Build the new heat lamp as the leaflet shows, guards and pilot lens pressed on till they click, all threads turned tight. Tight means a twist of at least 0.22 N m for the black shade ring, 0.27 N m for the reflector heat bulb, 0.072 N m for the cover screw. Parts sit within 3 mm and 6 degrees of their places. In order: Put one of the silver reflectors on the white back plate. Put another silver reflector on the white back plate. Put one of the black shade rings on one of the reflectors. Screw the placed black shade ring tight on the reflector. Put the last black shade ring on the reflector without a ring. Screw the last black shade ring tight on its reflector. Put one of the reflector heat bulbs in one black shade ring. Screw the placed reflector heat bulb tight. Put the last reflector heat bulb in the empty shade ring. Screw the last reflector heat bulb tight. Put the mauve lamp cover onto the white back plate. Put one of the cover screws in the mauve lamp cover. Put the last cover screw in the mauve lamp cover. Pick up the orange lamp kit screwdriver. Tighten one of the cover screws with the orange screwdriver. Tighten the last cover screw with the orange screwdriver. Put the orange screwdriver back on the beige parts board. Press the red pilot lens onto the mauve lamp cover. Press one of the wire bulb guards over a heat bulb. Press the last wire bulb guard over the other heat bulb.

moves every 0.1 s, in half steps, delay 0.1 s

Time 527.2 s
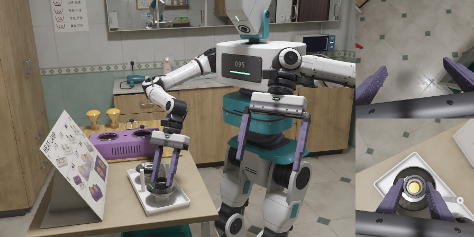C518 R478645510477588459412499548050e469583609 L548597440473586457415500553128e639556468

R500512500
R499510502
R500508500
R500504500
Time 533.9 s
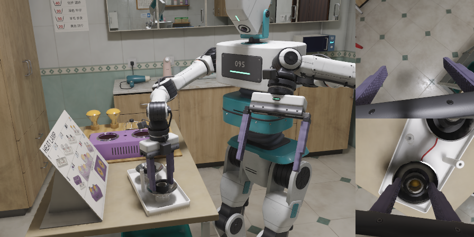C518 R478648511500600500573500568062e482580586 L548597440473586457415500553128e639556468

R500498500500392500500
R500500500500392500500
R500502500500392500500
R498500499500394500500
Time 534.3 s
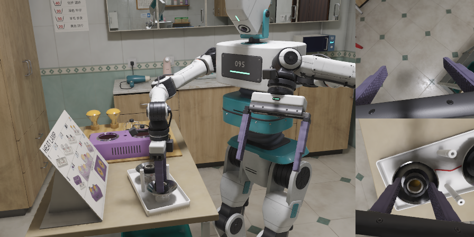C518 R478648511499600500489500599062e481578586 L548597440473586457415500553128e639556468

R500498500500394500500
R500500500500392500500
R500500500500392500500
R500500500500392500500
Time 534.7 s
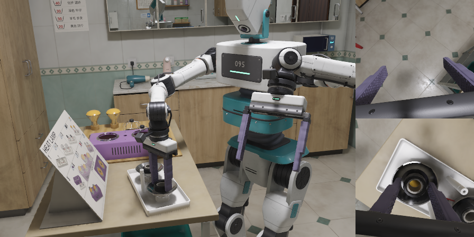C518 R478648511500600500420500559062e480576586 L548597440473586457415500553128e639556468

R500500500500392500500
R500500500500394500500
R500500500500394500500
R500500500500392500500
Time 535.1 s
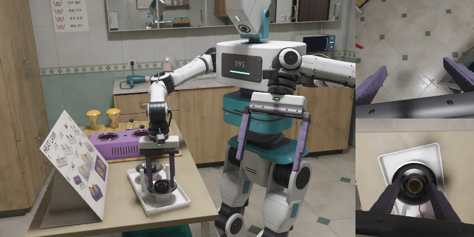C518 R478648511500600500400500491062e480575586 L548597440473586457415500553128e639556468

R500500500502392501500
R500500500502394501500
R500500500500394500500
R500500500500392500500
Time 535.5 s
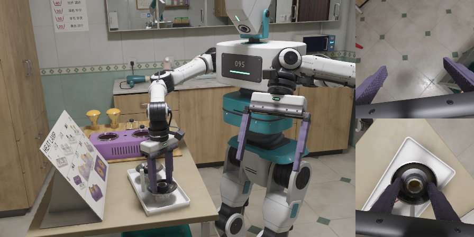C518 R478648511500600500439500421062e480573586 L548597440473586457415500553128e639556468

R500500500500392500500
R500500500500392500500
R500500500500392500500
R500500500502394501500
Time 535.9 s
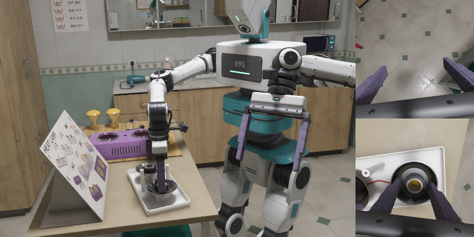C518 R478648511500600499517500401062e479572586 L548597440473586457415500553128e639556468

R500500500502394501500
R500498500500398500500
R500498500500424500500
R500500500500454500500
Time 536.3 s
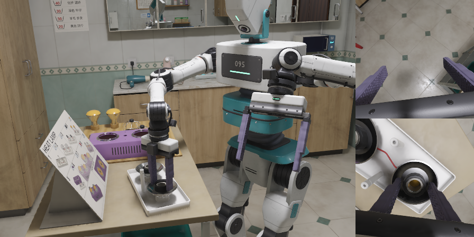C518 R478647511500600500584500446062e479571586 L548597440473586457415500553128e639556468

R500502500500480500500
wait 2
R500500500500500500460
R500500500500500500460
R500500500500500500460
hold
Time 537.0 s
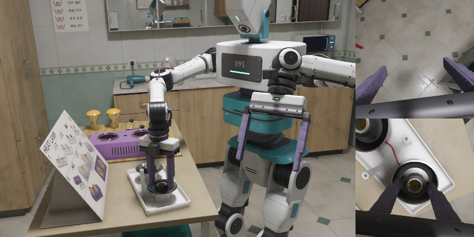C518 R478648511500600500589500453062e479571586 L548597440473586457415500553128e639556468

hold
R500500500500500500490
R500500500500508500490
R500500500500546500490
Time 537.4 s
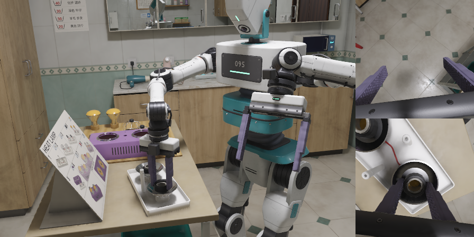C518 R478648511500600500588500453051e479571586 L548597440473586457415500553128e639556468

R500500500500588500500e502510499
R500500500500604500500
R500500500500608500500
R500500500500608500500
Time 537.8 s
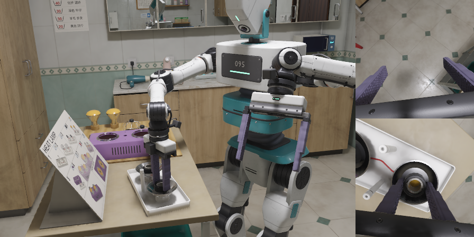C518 R478648511499600500542500409051e479572586 L548596440473586457415500553128e639556468

R500500500500608500500
R500500500498608499500
R501500498498608499500
R501500498500608500500
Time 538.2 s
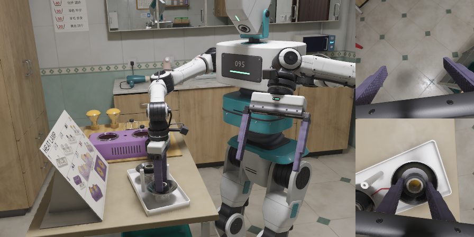C518 R478648511499600500471500404051e479573586 L548597440473586457415500553128e639556468

R501500498498608499500
R501500498498608499500
R501500498498608499500
R501500498498608501500
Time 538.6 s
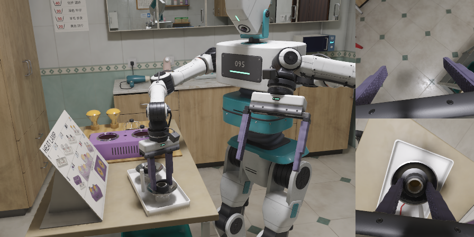C518 R478648511500600500406500467051e480574586 L548597440473586457415500553128e639556468

R501500498499608502500
R501500498500608500500
R499500498498608501500e501514502
R499500498499608502500
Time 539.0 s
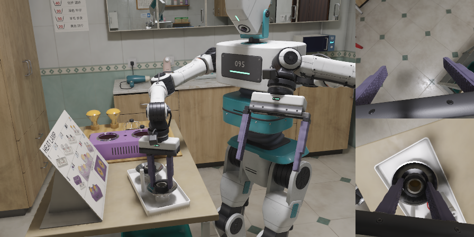C518 R478648511500600500407500538051e480575586 L548597440473586457415500553128e639556468

R499500498499608502500
R499500498499608502500
R498500499499608502500
R498500499499608502500
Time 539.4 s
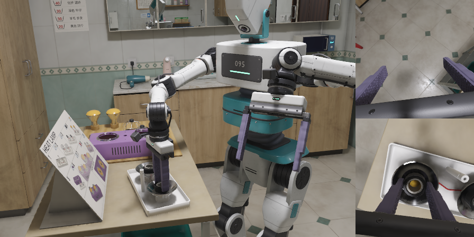C518 R478648511500600500476500597051e481578586 L548596440473586457415500553128e639556468

R498500499500608500500
R498500499500608500500
R500500500499608502500
R500500500499608502500
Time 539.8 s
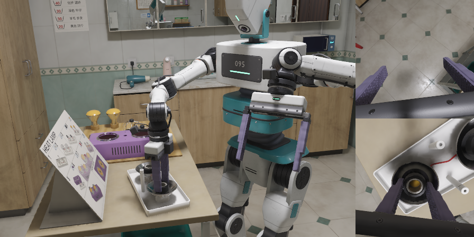C518 R478648511500600500546500589051e481579586 L548597440473586457415500553128e639556468

R500500500500602500500
R500500500500576500500
R500500500500546500500
R500500500500522500500
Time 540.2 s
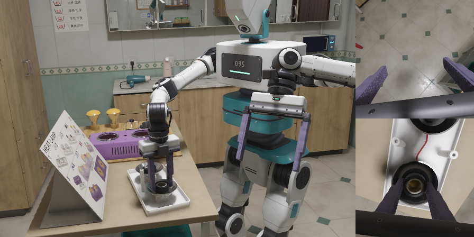C518 R478648511500600500595500532051e482581586 L548597440473586457415500553128e639556468

hold
hold
R500500500500500500512
hold
hold
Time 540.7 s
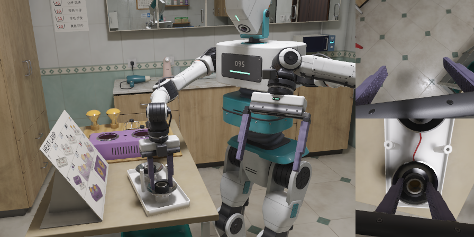C518 R478648511500600500596500527051e482581586 L548597440473586457415500553128e639556468

hold
R500500500500492500500
R500500500500454500500
R500500500500412500500
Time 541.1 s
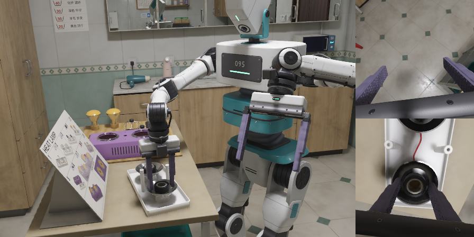C518 R478648511500600500596500529063e482581586 L548597440473586457415500553128e639556468

R499500502500396500500
R500500500500394500500
R500498500500392500500
R500500500500392500500
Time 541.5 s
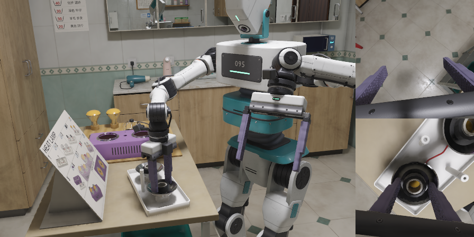C518 R478648511500600500552500586063e481579586 L548597440473586457415500553128e639556468

R500500500500392500500
R500500500500392500500
R498500499500392500500
R500500500500394500500
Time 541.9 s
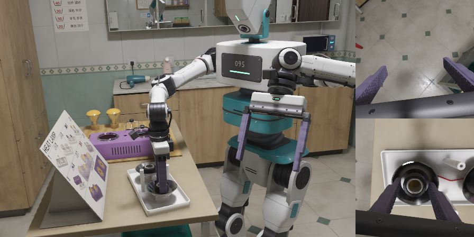C518 R478648511499600500462500592063e480576586 L548597440473586457415500553128e639556468

R500500500500394500500
R500500500500392500500
R500500500500392500500
R500500500500394500500e500504500
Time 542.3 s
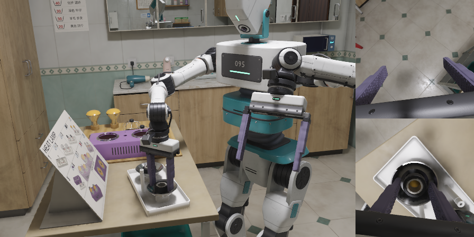C518 R478648511499600500410500544063e480575586 L548597440473586457415500553128e639556468

R500500500500394500500
R500500500500392500500
R498498499500392500500
R500500500502392501500
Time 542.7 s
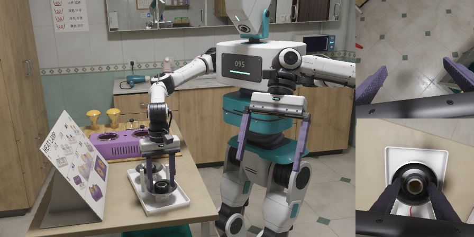C518 R478648511499600500411499454063e480575586 L548597440473586457415500553128e639556468

R500500500502392501500
R500500500500394500500
R500500500500394500500
R500500500500392500500
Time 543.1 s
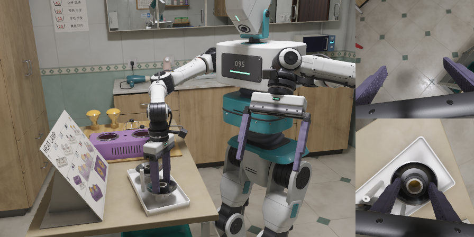C518 R478648511499600500463499407063e479573586 L548597440473586457415500553128e639556468

R500500500502392501500
R500500500502392501500
R502500501501392498500
R500500500500398500500
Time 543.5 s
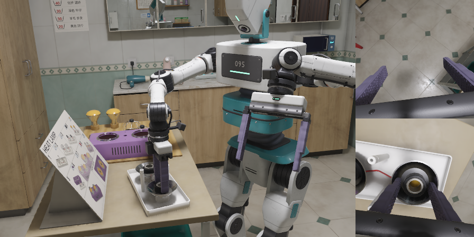C518 R478648511499600500544500410063e479572586 L548597440473586457415500553128e639556468

R498500499500426500500
R500500500500456500500
R500500500500480500500
hold
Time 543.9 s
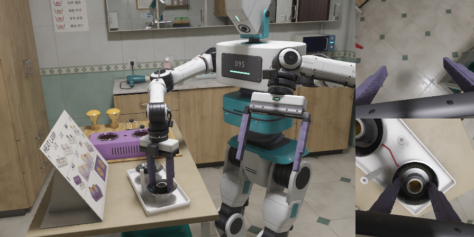C518 R478648511500600500587500450063e479572586 L548597440473586457415500553128e639556468

hold
R500500500500500500460
R500500500500500500460
R500500500500500500460
hold
R500500500500500500460
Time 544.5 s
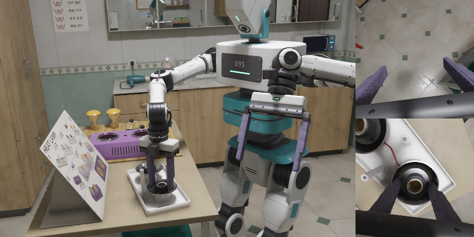C518 R478648511500600500587500451057e479572586 L548597440473586457415500553128e639556468

R500500500500500500490
R500500500500508500490
R500500500500546500490
R500500500500586500500
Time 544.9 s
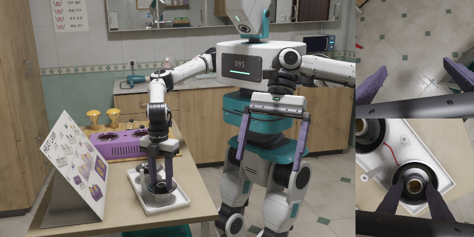C518 R478648511500600500586500449050e479572586 L548597440473586457415500553128e639556468

R500500500500604500500
R500500500500608500500
R500500500500608500500
R500500500500608500500
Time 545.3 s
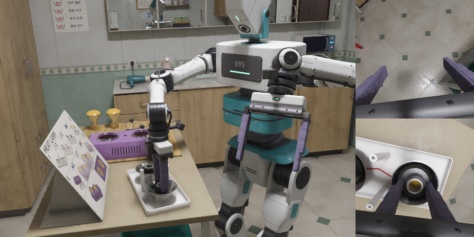C518 R478648511500600500530500404050e479572586 L548597440473586457415500553128e639556468

R500500500500608500500
R500500500500606500500
R500500500500606500500e502510499
R500500500500608500500
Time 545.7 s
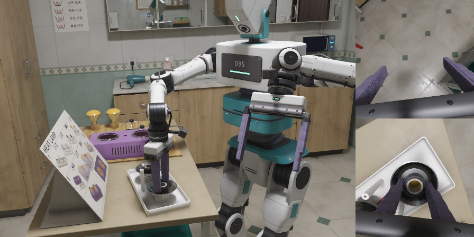C518 R478649511500600500442500419050e480574586 L548597440473586457415500553128e639556468

R500500500500608500500
R500500500500608500500
R500500500498608499500
R500500500498608499500
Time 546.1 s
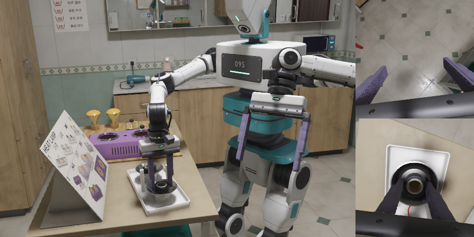C518 R478649511500600500401500489050e480575586 L548597440473586457415500553128e639556468

R500500500500608500500
R500500500500608500500
R500500500500606500500
R500500500500606500500
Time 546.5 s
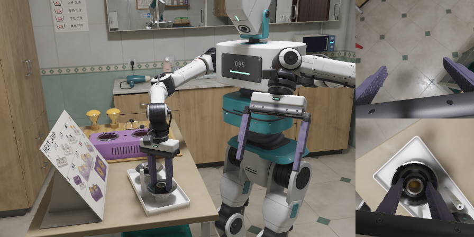C518 R478649511500600500418500557050e480576586 L548597440473586457415500553128e639556468

R500500500500608500500e504514501
R500500500500608500500
R500500500500608500500
R500500500500608500500
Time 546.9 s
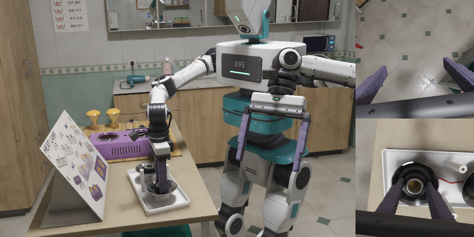C518 R478649511500600500497500600050e481579586 L548597440473586457415500553128e639556468

R500500500499608502500
R500500500499606502500
R500500500498606499500
R500500500498602501500
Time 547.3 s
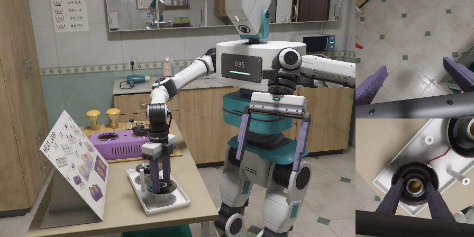C518 R478649511500600501563500577050e482580586 L548597440473586457415500553128e639556468

R500500500499576502500
R500500500499546502500
R500500500499520502500
hold
